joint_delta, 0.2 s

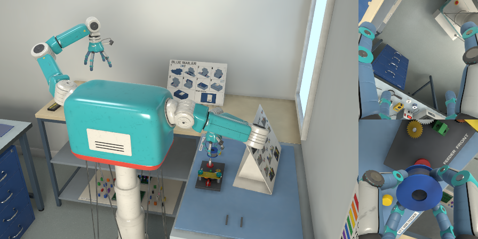R joints 14 72 -35 129 -116 86 153, 294 -360 118, 0 0 -100, 19 98 0, 42, tips 0 -27 123, 29 0 123, 0 28 122, -26 0 122. L joints 91 73 -55 100 -69 112 -37, 416 308 486, 0 0 -100, 0 -100 0, 126, tips 0 73 123, 73 0 123, 0 -73 123, -73 0 123. Torso joints 601. Base. Camera -1227 -599 1175, 84 23 -49, 26 -96 0

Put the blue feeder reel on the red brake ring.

R538469478490496524472485t500508497i485500495m500487495r512500496 B500500500
